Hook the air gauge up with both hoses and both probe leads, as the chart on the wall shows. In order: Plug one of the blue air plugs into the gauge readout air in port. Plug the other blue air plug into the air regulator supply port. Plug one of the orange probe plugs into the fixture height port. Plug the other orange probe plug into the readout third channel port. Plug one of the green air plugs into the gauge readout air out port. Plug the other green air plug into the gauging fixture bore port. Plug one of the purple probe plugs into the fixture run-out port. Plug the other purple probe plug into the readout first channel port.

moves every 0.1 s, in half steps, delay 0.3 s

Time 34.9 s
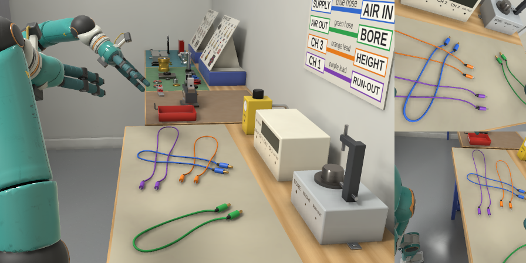C520 R438552439507552585599484501126t500425646i512574647m488574647e449588357 L460569544574560469495459409126t500575645i512426647m488426647e361549609

hold
R498492500e482488483 L498492500
R496476499500500498500e452466461 L498474500500500498500e498484500
R494458499e438444453 L496454499501500496500e496468499
R494448499500500498500e440432460 L496442499e495452497
R496450501500500498500e450438471 L498450500e491446494
R500460500e459452481 L498462500500500500500e487444493
R502466500e459456483 L500468500500500500500e482434489
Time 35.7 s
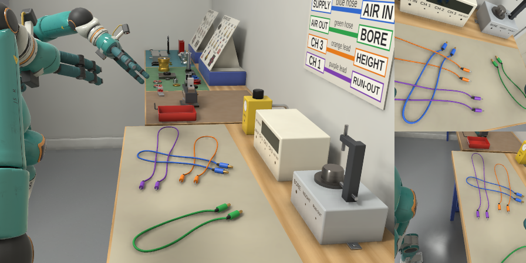C520 R437545438508551585598483501126t500425646i512574647m488574647e441580350 L459561543575558469494459409126t500575645i512426647m488426647e360545609

R506476501500500502500e455462484 L504480501500500502500e478416482
R510496502499500504500e462480486 L507502504499500504500e484430481
R508506500e481496493 L506510501499500504500
hold
R500498500500502500500
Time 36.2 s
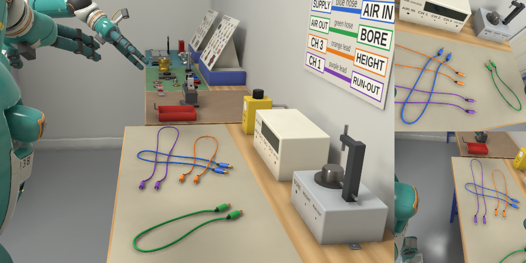C520 R437535438508552585598483502126t500425646i512574647m488574647e428565344 L459551543575559469494459409126t500575645i512426647m488426647e356527606

hold
E500501
R500498500 E500510
L500500500 E500523
E500530
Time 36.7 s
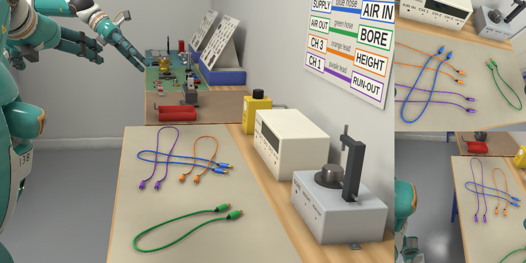C520 R438536439507552585599484501126t500425646i512574647m488574647e426565343 L460553544574560468494459409126t500575645i512426647m488426647e356523604

hold
hold
hold
hold
hold
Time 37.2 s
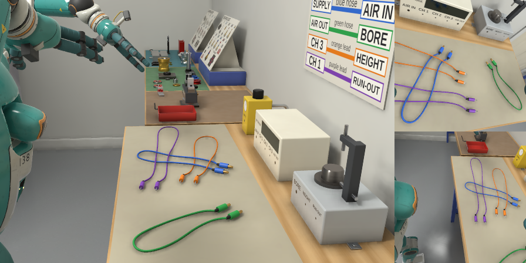C520 R438536439508552585599484501126t500425646i512574647m488574647e426564343 L460553543574560468494459409126t500575645i512426647m488426647e356523604

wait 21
R504502501499500498500
R514508503496500493500
R525516506493500488500
R537524509488500482500
R547534510482500475500
R558542509477500469500
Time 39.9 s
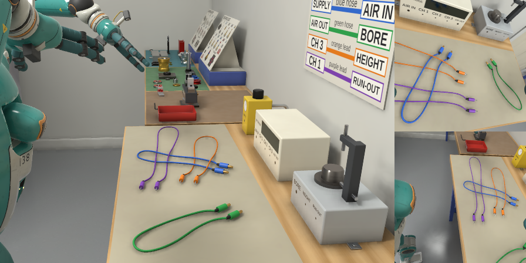C520 R439537439509553584598482501126t500425646i512574647m488574647e426564343 L460553543574560468494459409126t500575645i512426647m488426647e356523604

R564550506472500464500
R570556502467496460500
R574562492462494457500e495468497
R579566483456492456500e493464496
R577570472450488454500e493468496
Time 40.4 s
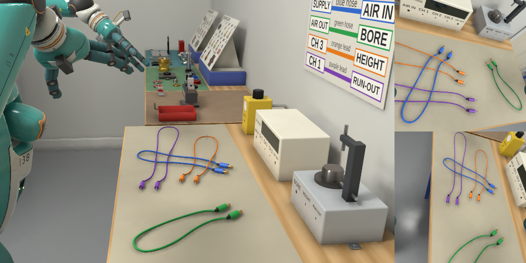C520 R454548441523564573591459508126t500425646i512574647m488574647e427559343 L460553543574560469494459409126t500575645i512426647m488426647e356523604

R575568464444484454500e496466499
R572568454441480458500e492464498
R565562447438478459500e488464497
R557558438437478463500e485470494
R550550434436476467500e486470498
